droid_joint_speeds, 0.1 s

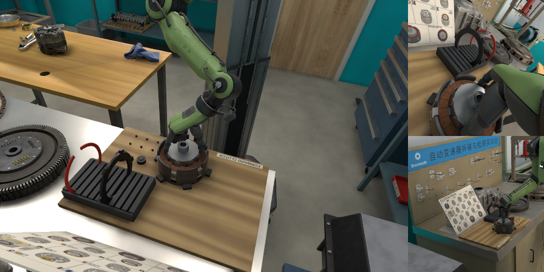R joints -33 36 105 -92 133, 175 -448 91, 4 -4 -100, -46 -89 1, 60, tips 13 -4 124, 17 97 126, 7 45 63, -10 43 55. Torso joints 911. Base. Camera 626 -728 617, -59 46 -66, 56 82 7

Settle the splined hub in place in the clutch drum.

[0.00, -0.01, 0.01, -0.01, 0.03, 0.36, -0.002, -0.020, -0.002, 0.000, 0.023, -0.001, 0.000, 0.000, 0.000, 0.000, 0.000, 0.000, 0.000, 0.000, 0.000, 0.00]
